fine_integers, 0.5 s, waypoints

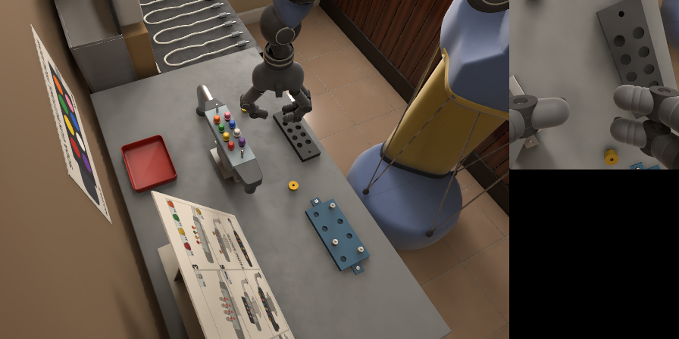R 453 -622 110, -2 8 -100, -35 93 8, 34, tips 0 -32 158, 15 25 160, -15 25 160. Base. Camera 992 -527 769, -49 -12 -86, -34 94 6
45319,-62183,10963,5540,-30813,-1289,3419,0,-3168,15811,1517,2491,16018,-1517,2511,16005,0,0,0

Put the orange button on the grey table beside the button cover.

51800,-70868,16896,-2919,-31414,-2327,1724,0,-2642,15822,1517,1670,15939,-1517,1696,15916,-11,9,-2
